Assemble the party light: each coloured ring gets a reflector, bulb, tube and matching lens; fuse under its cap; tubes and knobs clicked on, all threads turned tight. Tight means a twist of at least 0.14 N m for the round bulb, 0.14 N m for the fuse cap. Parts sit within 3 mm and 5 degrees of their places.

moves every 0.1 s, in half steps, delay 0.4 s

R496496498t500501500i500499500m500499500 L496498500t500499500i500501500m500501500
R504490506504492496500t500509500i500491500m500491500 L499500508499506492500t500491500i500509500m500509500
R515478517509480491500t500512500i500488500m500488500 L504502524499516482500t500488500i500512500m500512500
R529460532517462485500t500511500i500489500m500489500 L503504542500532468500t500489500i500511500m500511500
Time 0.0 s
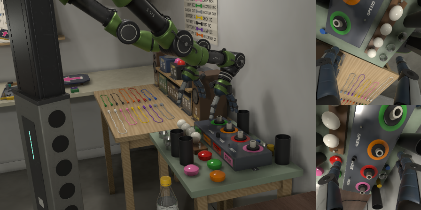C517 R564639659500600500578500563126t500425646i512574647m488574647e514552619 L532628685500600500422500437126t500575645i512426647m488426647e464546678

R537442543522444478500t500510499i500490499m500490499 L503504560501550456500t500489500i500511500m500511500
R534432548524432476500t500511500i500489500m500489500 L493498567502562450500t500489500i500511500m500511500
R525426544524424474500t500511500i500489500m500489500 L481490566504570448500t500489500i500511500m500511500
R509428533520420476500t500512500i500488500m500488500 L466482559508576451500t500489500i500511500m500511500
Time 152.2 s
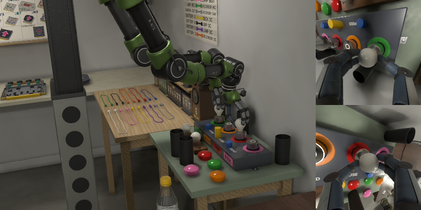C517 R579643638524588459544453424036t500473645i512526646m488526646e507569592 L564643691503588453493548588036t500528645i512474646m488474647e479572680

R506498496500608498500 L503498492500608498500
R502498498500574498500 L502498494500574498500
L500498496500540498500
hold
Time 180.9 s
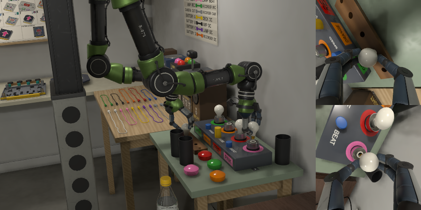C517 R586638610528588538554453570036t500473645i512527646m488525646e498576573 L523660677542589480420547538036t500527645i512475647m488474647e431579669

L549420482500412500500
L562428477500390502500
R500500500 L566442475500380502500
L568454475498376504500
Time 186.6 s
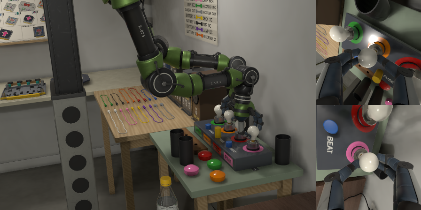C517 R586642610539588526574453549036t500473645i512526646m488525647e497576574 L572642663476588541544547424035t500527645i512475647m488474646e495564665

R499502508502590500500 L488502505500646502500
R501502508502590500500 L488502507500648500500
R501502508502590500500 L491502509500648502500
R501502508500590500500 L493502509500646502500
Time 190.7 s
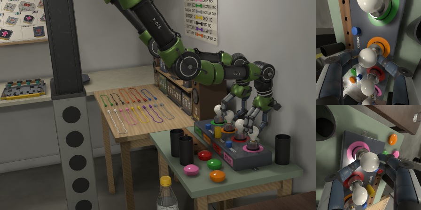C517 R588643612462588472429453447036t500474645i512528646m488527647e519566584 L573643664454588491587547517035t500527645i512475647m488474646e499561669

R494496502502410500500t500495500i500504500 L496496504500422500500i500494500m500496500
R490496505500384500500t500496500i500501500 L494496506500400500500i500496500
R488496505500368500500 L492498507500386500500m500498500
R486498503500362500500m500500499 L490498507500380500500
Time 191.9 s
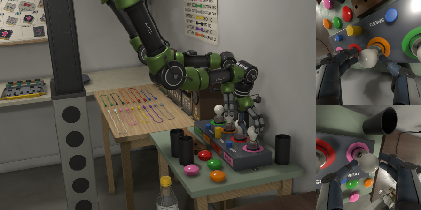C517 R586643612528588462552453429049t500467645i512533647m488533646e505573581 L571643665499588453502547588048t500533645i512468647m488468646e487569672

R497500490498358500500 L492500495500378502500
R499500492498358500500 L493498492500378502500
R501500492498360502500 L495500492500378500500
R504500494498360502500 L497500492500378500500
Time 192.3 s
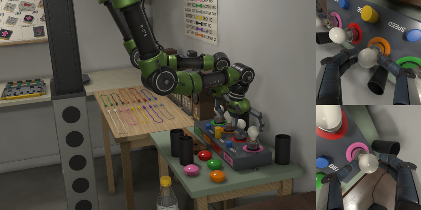C517 R586642611547588495587453489049t500467645i512533647m488533646e498576576 L571643664530588463445548568048t500533645i512468647m488468646e479573672

R504498494500360500500 L497498492500378500500
R506498496500360500500 L498498494498378500500
R504498496500358500500 L500498494498378500500
R506498498498358500500 L502498494498378500500
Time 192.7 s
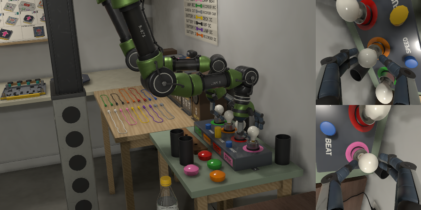C517 R587643611536588530568453557049t500467645i512533647m488533646e497576574 L571643664546588492413547516048t500533645i512468647m488468646e475574670

R506498500498358498500 L502498494500378500500
R506498502500360498500 L502500496500378500500
R506498504500360498500 L504498496500378500500
R504498506500362498500 L504498498498382500500
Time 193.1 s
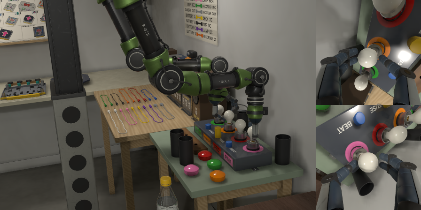C517 R587643611502588548505452588049t500467645i512533647m488533646e504574574 L571643663541588524424547455048t500533645i512468647m488468646e476574668

R502498506500378498500 L504498498498394500500
R500498504500400498500 L502498498498414500500
R500498502500436498500 L500498500500444500500
hold
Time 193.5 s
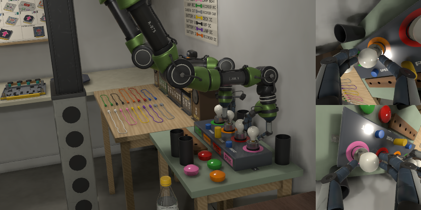C517 R588643611467588534439452563049t500467645i512533647m488533646e513570577 L572643663515588545471548417048t500533645i512468647m488468646e482571665

R496498500500488500500 L496498500500490498500
hold
hold
hold
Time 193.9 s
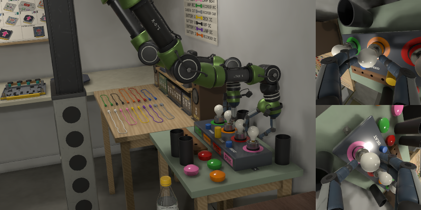C517 R588643611455588513415453523049t500467645i512533647m488533646e518567580 L572643663493588546511547412048t500533645i512468647m488468646e489568664

Rt500505500i500495500m500496500 Lt500495500i500505500m500505500
hold
Ri500495500m500496500 Li500505500
Rt500505500i500495500m500496500 Lt500496500i500505500m500504500
Rt500505500i500499500m500496500 Lt500496500i500505500m500504500
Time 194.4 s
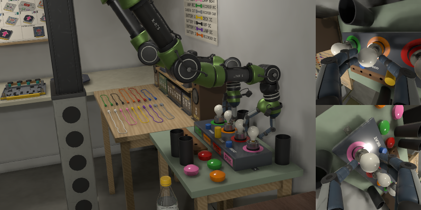C517 R588643611454588511414453521049t500467645i512533647m488533646e518567580 L572643663493588546514547413048t500533645i512468647m488468646e489568664

R498498500500504500500m500496500 L498498500500504500500t500499500i500501499m500505500
R498498498500526500500t500501500i500498499m500499500 L496498500500522500500t500499500i500502499m500501500
R496498496500556500500t500503499i500494499m500498500 L494498500500548500500t500495499i500504499m500502499
R494498494500592500500t500505498i500493498m500496499 L492498501500580500500t500492498i500507499m500504499
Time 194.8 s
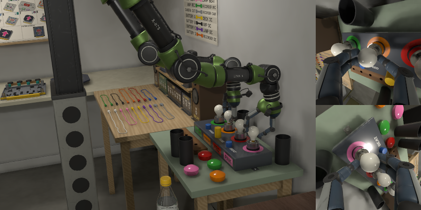C517 R588643611454588511414453521040t500472645i512529647m488529646e518567580 L572643663493588546514547413038t500528645i512473647m488472646e489568664

R493498492498618500500i500494499 L490498501500602500500t500494498i500505499
R491498493498632500500t500507498i500494499m500495499 L490500503500614500500t500494498i500505499
R490498495498638500500m500496499 L490498505500620500500
R490498497500640500500i500494499 L490498505500622500500t500494499
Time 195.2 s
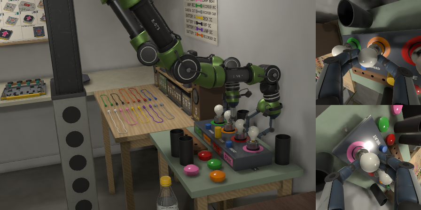C517 R588643611456588517418452532037t500474645i512528647m488528647e517568580 L572643663498588547504547412037t500528645i512473647m488474647e488568665

R488498499500640500500t500508498m500496499 L490498507500622500500t500493499i500505499
R488498501500640500500t500509498i500494499 L492498507500622500500m500504499
R488498503498640500500 L494498506500620500500t500492498i500506499m500505499
R490498505500642502500 L495498508500620500500t500491498i500507499m500506499
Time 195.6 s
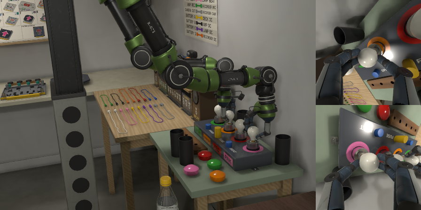C517 R587643610478588542459453578036t500474645i512527647m488526646e510572576 L571643663526588539452547426036t500527645i512474647m488474646e480572666

R490498507500642502500m500496499 L497498508502622500500
R493500509500640500500 L499498508502622500500i500507498
R493500511500640500500 L501500508502622500500
R495498512500640500500 L501500508500622500500
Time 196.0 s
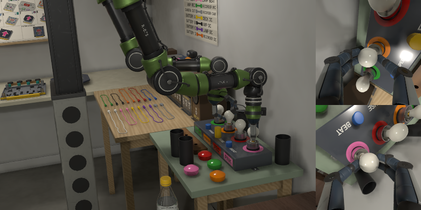C517 R587643610516588545529453583035t500473645i512526647m488526646e501575574 L571643664546588513415547475035t500527645i512474647m488474646e475574668

R497498512502640500500 L502498506500622500500
R501498512502640500500 L502498506502622500500
R503500512502642500500 L504498504502622500500
R505498512502642500500 L504498504502622500500
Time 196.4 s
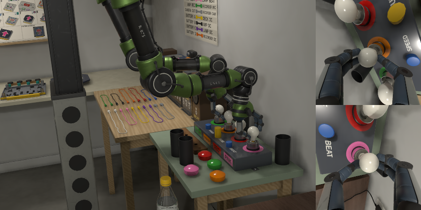C517 R586643611543588519580453536035t500473645i512526647m488526646e496576574 L571643664543588480420548536035t500527645i512475647m488475647e475574670

R507498512502642500500 L506498502502622500500
R509498509502640500500 L506498500502622500500
R509498507502640498500 L506498500502622500500
R510498505502640498500 L504498498500622498500
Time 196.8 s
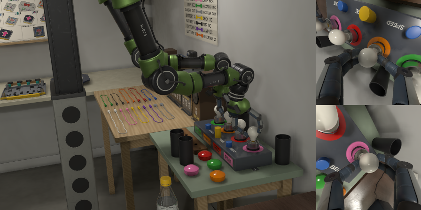C517 R586643611543588481581453466035t500473645i512526647m488526646e499575577 L571643665520588457462548580035t500527645i512475647m488475647e481572672

R512498503502642498500 L504498496500622498500
R512498499502642498500 L504498496500622498500
R510498497500638498500 L504498494500618498500
R508498497500622498500 L502498494500606498500
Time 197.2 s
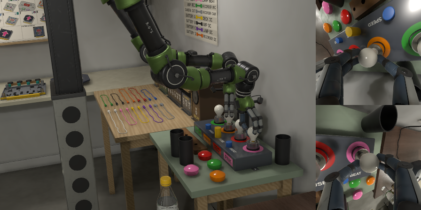C517 R586643612515588455531453418035t500474645i512527647m488526646e507572582 L572643665487588455523547585035t500527645i512475647m488475647e490567672

R506498496500600498500 L500498494500586498500
R504498498500564498500t500507498 L500498498500556498500
R502498498500532498500t500507498i500492498m500494499
Rt500505499i500494499m500496499 L498498500500510500500
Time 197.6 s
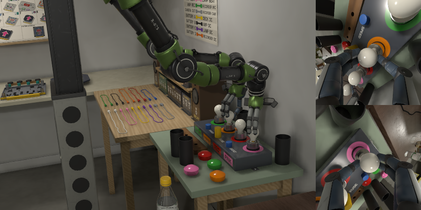C517 R587643612478588458461452421035t500474645i512527647m488526646e516567585 L572643664461588473573547549035t500527645i512475647m488475647e498562671

Rt500506499m500495499
Rt500507498i500493498m500494499 Lt500494499i500504499m500504499
R500498500t500508498i500492498
Rt500504499i500496499m500497499 Lt500497499i500502499m500502499
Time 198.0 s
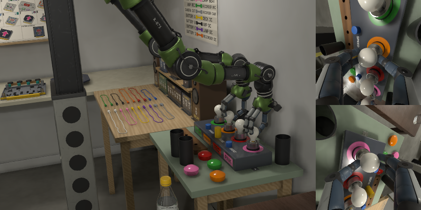C517 R588643612462588472430453446035t500475645i512527647m488527646e519566585 L573643664454588490587547518035t500527645i512474647m488475647e500561669

Rt500499500i500500501m500499500 Lt500499500i500501500m500501500
Rt500498500i500501500m500501500 Lt500501500i500499500m500499500
Rt500497500i500502500m500503500 Lt500503500i500498500m500497500
R498498500500486500500t500496500i500503500m500504500 L496498500500488500500t500504500i500496500m500496500
R494498500500460500500t500494500i500505500m500505500 L496498502500466500500t500506500i500494500m500494500
R490498503500426500500t500495500i500503499m500504500 L494498504500436500500t500504500
R488498505500394500500m500501500 L492498507500408500500i500497500m500497500
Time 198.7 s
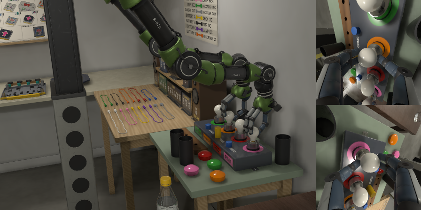C517 R588643612462588472429453447038t500474645i512529647m488528647e519566584 L573643664454588491587547517037t500528646i512473647m488473647e500561669

R488498505500374500500t500498500 L490498507500392500500
R488498505502364500500 L492498507500382500500
R488500501502360500500 L492498507500380500500
R488500501502360500500 L492498505500378500500
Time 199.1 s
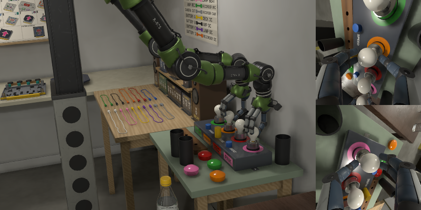C517 R588643612468588465441453435048t500468645i512533647m488533647e518566585 L573643664456588483583547531048t500533646i512468647m488468647e499562670

R490500497500360500500 L490498503502378500500
R492498495500360500500 L490500501500378500500
R492498495500360500500 L490500499500378502500
R491498493500360500500 L490500499500380502500
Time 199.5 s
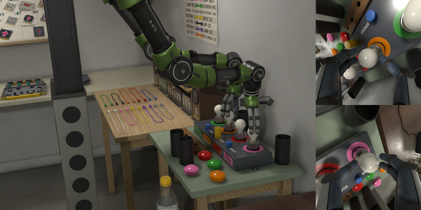C517 R587643612501588453502453412049t500467645i512533646m488533647e510570584 L572643665475588460547547575049t500534646i512467647m488467647e493566672

R493500492500358500500 L492500497500380502500
R495500492500358502500 L492500497500380500500
R497500492498360502500 L492500495500378500500
R499500492498360500500 L492500495500378500500
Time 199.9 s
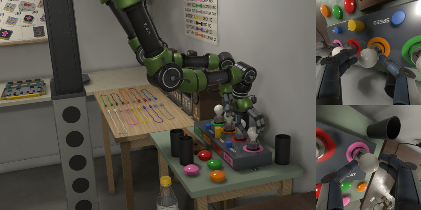C517 R586643612535588468565453441049t500466645i512533646m488533647e502574579 L571643665508588453487547587049t500534646i512467647m488467647e484570672

R499500492500360500500 L496498494500378500500
R501498492500358500500 L496498494500378500500
R503498492500360500500 L497498492500378500500
R506498494498360500500 L497498492498378500500
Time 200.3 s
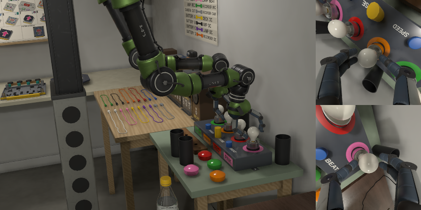C517 R586643611547588504588453507049t500466645i512533646m488533647e497576575 L571643664536588469433547558049t500534646i512467647m488467647e477574671

R506498496498360500500 L499498492498378500500
R506500498498358500500 L500500494498378500500
R506498500498358500500 L502500494500378502500
R506498502500358498500 L502500496500378502500
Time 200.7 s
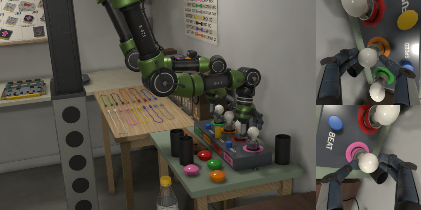C517 R587643611529588538555452569049t500466645i512533646m488533647e499576573 L571643664547588500412547500049t500534646i512467647m488467647e474574669

R504498504500360498500 L504498496500378500500
R504498504500360498500 L504498496498378500500
R502498506500370498500 L504496498498388498500
R502498506500386498500 L502496498498402498500
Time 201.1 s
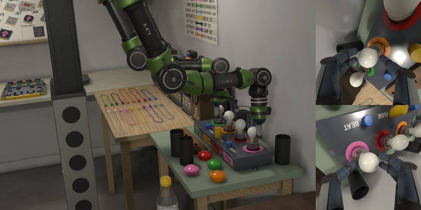C517 R587643611492588547487453587049t500466645i512533646m488533647e507573575 L571643663536588531433547443049t500534646i512467647m488467647e478573667

R500498504500416498500 L500498500500428500500
R500496502500452498500 L498498500500458500500
hold
hold
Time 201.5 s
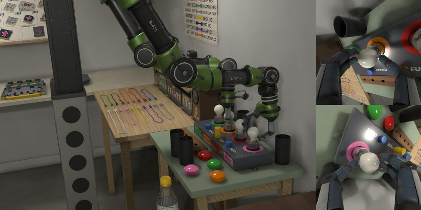C517 R588643611461588528428452551049t500466645i512533646m488533647e516569578 L572643663507588546485547413049t500534646i512467647m488467647e486569665

hold
hold
hold
hold
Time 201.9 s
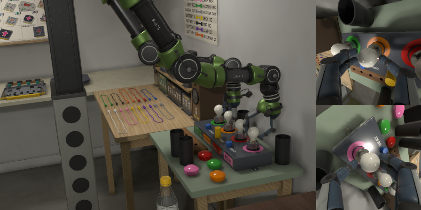C517 R588643611454588512414453521049t500466645i512533646m488533647e518567580 L572643663492588546513547413049t500534646i512467647m488467647e489567664

Rt500504500i500495500m500495500 Lt500495500i500505500m500505500
hold
Rt500504500m500495500 Lt500495500i500505500m500505500
Rt500504500i500495500m500495500 Lt500495500i500505500m500505500
Rt500504500m500495500 Lt500495500i500505500m500505500
R498498500500504500500t500504500i500501500m500500499 L498498500500504500500t500499500i500505500m500505500
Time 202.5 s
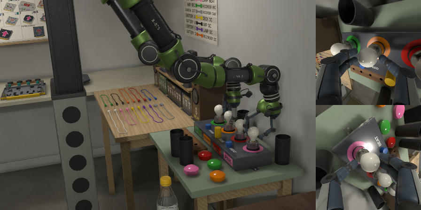C517 R588643611455588512414453521048t500467645i512533646m488532647e518567580 L572643663492588546514547413048t500533646i512468647m488468647e489567664

R498500498498526500500t500504500i500501500m500501500 L496500500500524500500t500498499i500502499m500501499
R496500496500556500500t500502499i500497499m500497499 L494500500500550500500t500494498i500504499m500503499
R493500492500592500500t500504499i500493499m500493499 L492500501500580500500t500490497i500506498m500505498
R491498493500618500500t500507498i500490498m500491498 L490498501500600500500i500507498m500507498
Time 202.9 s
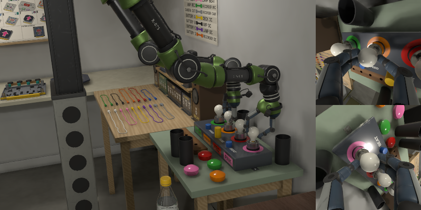C517 R588643611455588512414453521039t500472645i512528647m488527647e518567580 L572643663492588546514547413037t500528646i512473647m488474647e489567664

R489498493500632500500t500506499i500493499m500494499 L490498503500614500500
R489500493498638500500t500507498 L490498505500618500500
R488500495500640500500 L490498505500622500500m500506499
R488500497500640502500t500508498i500494499 L492498507500622500500
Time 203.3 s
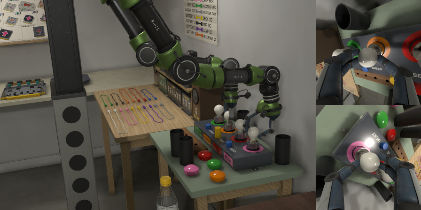C517 R588643611459588523423453543037t500474645i512528646m488527646e516569579 L572643663504588547493547412036t500527645i512474647m488474646e486569665

R486500501500640502500 L492498507500622500500
R488500503500640502500m500495499 L495498508500622500500
R488500505500640502500 L495498508500622500500
R488500507500640500500 L497498508500622500500
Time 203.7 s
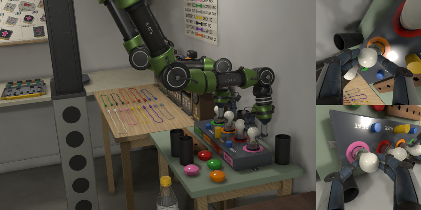C517 R587643610488588545475453585035t500474645i512527646m488525646e508573575 L571643663532588534440547436035t500527645i512474646m488475646e478573666

R491500509500640500500 L499498508500622502500
R493498511500640502500 L501498508502622502500
R495500512502640502500 L500498506502622500500
R497500512502640500500 L502498506500622500500
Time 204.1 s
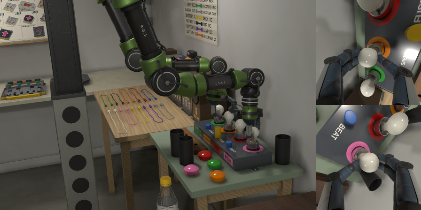C517 R587644610524588541545453576035t500474645i512527646m488525646e499576573 L571643664547588505413548491035t500527645i512474646m488475646e474574669

R499500514502642500500 L502498506500622500500
R501498514502642500500 L504498506502622500500
R505498512502642500500 L504498504502622500500
R507498512502640500500 L504498502502622500500
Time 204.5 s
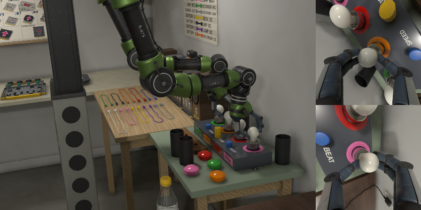C517 R586644611546588510586453519035t500474645i512527646m488525646e497576575 L571643665539588473427547550035t500527645i512474646m488475646e477574671

R509500509502640500500 L504498500500622500500
R511500507502640498500 L504498500500622498500
R510498505502642498500 L504498498500622498500
R510498501502642498500 L504498496500622498500
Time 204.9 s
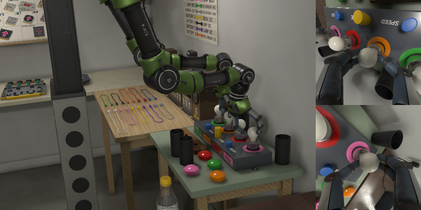C517 R586644611539588473573453450035t500474645i512527646m488525646e501575579 L572644665512588454477547585035t500527645i512474646m488475646e484570672

R512498499502642498500 L504498496502620498500
R510498497500638498500 L502498494502618498500
R510498495500622498500 L502496494500606498500
R508498495500600498500 L500498496500588500500
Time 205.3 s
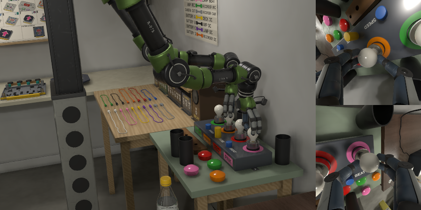C517 R586644612506588453513452413035t500474645i512527646m488526646e509571583 L572644665479588457538548579035t500527645i512474646m488475646e493566672

R504498496500564498500 L500498498500556500500
R502498498
R500498498500512498500 L498496500
hold
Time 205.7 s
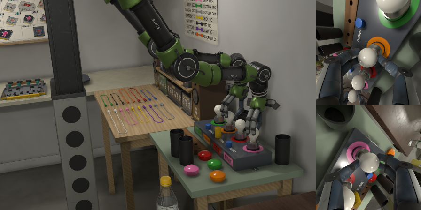C517 R587644612471588462447452430035t500474645i512527647m488526646e517567585 L573644664457588480580547537035t500527645i512474646m488475647e499562670

hold
hold
Rt500503499i500497499m500497499 Lt500496499i500503499m500503499
Rt500499500i500499500m500499500 Lt500499500i500501500m500501500
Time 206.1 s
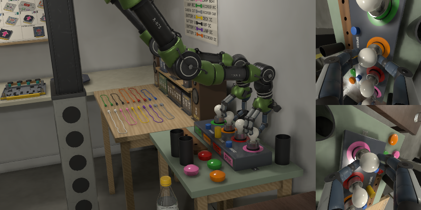C517 R587644612462588472429453447035t500474645i512527647m488526647e519566584 L573644664454588491587547517035t500527645i512474646m488474647e500561669

Rt500498500i500501500m500501500 Lt500502500i500499500m500499500
R500498500500494500500t500497500i500503500m500503500 L496498502500496500500t500503500i500497500m500497500
R498498500500470500500t500496500i500504500m500504500 L496498502500474500500t500504500i500496500m500496500
R494498502500438500500t500495500i500505500m500506500 L494498502500448500500t500505500i500495500m500494500
R490500505500402500500i500503500m500505500 L492498505500416500500
R488500505500376500500m500503500 L490498507500392500500m500497500
R486498505500360500500m500501500 L490498507500378500500m500499500
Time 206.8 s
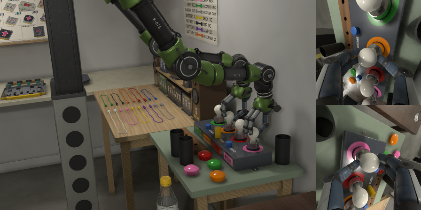C517 R588644612462588472429453447039t500472645i512529647m488528647e519566584 L573644664454588491587547517039t500529645i512472647m488473647e500561669

R488498503500354500500t500499501 L490498507500372500500
R488498501502350500500 L490498505500370500500
R490500499502350500500 L490500503500368500500
R490500495502350500500 L490500501500368500500
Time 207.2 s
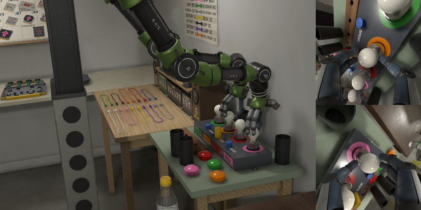C517 R587644612479588458462453421048t500467645i512533647m488533647e515568585 L572644664461588473572547550048t500533645i512468647m488467647e497563671

R492500495500350500500 L490500499502370500500
R493498492500350500500 L490498499500370502500
R495498492500350502500 L490498497500370502500
R495500490498350502500 L492500497500370500500
